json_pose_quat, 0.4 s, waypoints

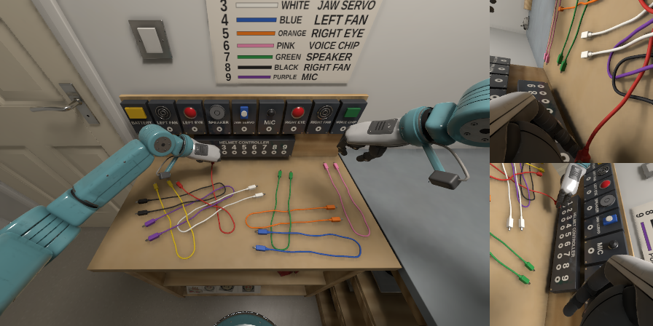R 491 -271 199, 35 -24 -91, 57 82 0, 11, tips 15 28 125, 15 65 125, 6 44 74. L 615 116 58, 57 1 -82, -2 100 0, 0, tips 16 -35 124, 16 -56 126, 6 -36 72. Base. Head 0 46. Camera 178 0 493, 70 0 -72, 0 -100 0
{"right": {"position": [0.491, -0.271, 0.199], "rotation": [0.207, 0.293, 0.931, -0.066], "gripper": 0.011, "thumb": [0.015, 0.028, 0.125], "index": [0.015, 0.065, 0.125], "middle": [0.006, 0.044, 0.074]}, "left": {"position": [0.615, 0.116, 0.058], "rotation": [0.298, -0.009, 0.954, 0.004], "gripper": 0.000, "thumb": [0.016, -0.035, 0.124], "index": [0.016, -0.056, 0.126], "middle": [0.006, -0.036, 0.072]}, "base": [0.000, 0.000, 0.000], "head": [0.000, 0.801]}

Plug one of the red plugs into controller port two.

{"right": {"middle": [0.007, 0.044, 0.075]}, "left": {"position": [0.623, 0.115, 0.059], "rotation": [0.310, -0.015, 0.951, 0.006], "thumb": [0.017, -0.048, 0.120], "index": [0.018, -0.043, 0.120]}, "head": [0.002, 0.801]}
